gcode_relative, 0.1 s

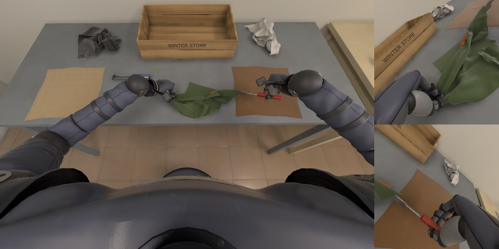R 477 -337 87, 0 -8 -100, 98 -18 2, 11, tips 16 33 124, 21 59 126, 5 58 125, -13 55 122, -28 55 109. L 498 76 17, -5 -12 -99, -86 50 -2, 0, tips 15 -40 125, 22 -52 126, 4 -50 126, -13 -47 122, -28 -49 109. Base. Head 0 66. Camera 109 0 597, 41 0 -91, 0 -100 0

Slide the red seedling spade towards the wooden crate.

T1 G91 G1 X2.9 Y-9.2 Z-1.9 A1.1 B0.0 C0.0 S0.0
T1 M100 (thumb) 0.1 0.1 -1.0
